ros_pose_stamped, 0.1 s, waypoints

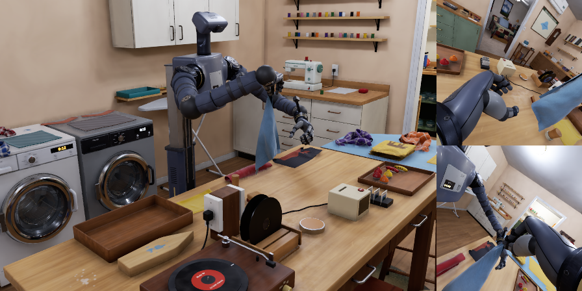R 489 -221 427, -12 57 -81, -16 80 58, 0, tips 13 42 124, 21 47 125, 6 49 127, -13 47 122, -28 49 109. L 556 -42 196, -23 -88 -42, -96 26 -2, 41, tips 15 -19 125, 21 -75 125, 4 -75 125, -13 -75 121, -27 -77 109. Base. Camera 1099 -1813 734, -45 84 -30, 88 47 -2
right_pose: {position: {x: 0.4890, y: -0.2207, z: 0.4272}, orientation: {x: 0.094, y: -0.948, z: -0.304, w: 0.032}}
right_gripper: {position: 0.0000}
right_thumb: {thumb_x: 0.0133, thumb_y: 0.0423, thumb_z: 0.1243}
right_index: {index_x: 0.0213, index_y: 0.0471, index_z: 0.1246}
right_middle: {middle_x: 0.0059, middle_y: 0.0495, middle_z: 0.1266}
right_ring: {ring_x: -0.0129, ring_y: 0.0473, ring_z: 0.1218}
right_little: {little_x: -0.0277, little_y: 0.0488, little_z: 0.1095}
left_pose: {position: {x: 0.5562, y: -0.0417, z: 0.1964}, orientation: {x: 0.507, y: -0.672, z: 0.333, w: 0.425}}
left_gripper: {position: 0.0410}
left_thumb: {thumb_x: 0.0150, thumb_y: -0.0187, thumb_z: 0.1245}
left_index: {index_x: 0.0209, index_y: -0.0747, index_z: 0.1255}
left_middle: {middle_x: 0.0040, middle_y: -0.0748, middle_z: 0.1250}
left_ring: {ring_x: -0.0125, ring_y: -0.0749, ring_z: 0.1214}
left_little: {little_x: -0.0273, little_y: -0.0770, little_z: 0.1094}
base: {forward: 0.0000, left: 0.0000, turn_left: 0.000}

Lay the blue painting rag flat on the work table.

right_pose: {position: {x: 0.4834, y: -0.2203, z: 0.4267}, orientation: {x: 0.152, y: -0.941, z: -0.298, w: 0.049}}
right_thumb: {thumb_x: 0.0199, thumb_y: 0.0769, thumb_z: 0.1054}
right_index: {index_x: 0.0187, index_y: 0.0289, index_z: 0.1152}
right_middle: {middle_x: 0.0049, middle_y: 0.0373, middle_z: 0.1201}
right_ring: {ring_x: -0.0129, ring_y: 0.0472, ring_z: 0.1218}
right_little: {little_x: -0.0276, little_y: 0.0488, little_z: 0.1095}
left_pose: {position: {x: 0.5545, y: -0.0534, z: 0.1965}, orientation: {x: 0.504, y: -0.660, z: 0.337, w: 0.444}}
left_gripper: {position: 0.0415}
left_thumb: {thumb_x: 0.0149, thumb_y: -0.0188, thumb_z: 0.1245}
left_index: {index_x: 0.0209, index_y: -0.0745, index_z: 0.1252}
left_middle: {middle_x: 0.0040, middle_y: -0.0749, middle_z: 0.1250}
left_ring: {ring_x: -0.0125, ring_y: -0.0747, ring_z: 0.1212}
left_little: {little_x: -0.0271, little_y: -0.0764, little_z: 0.1093}
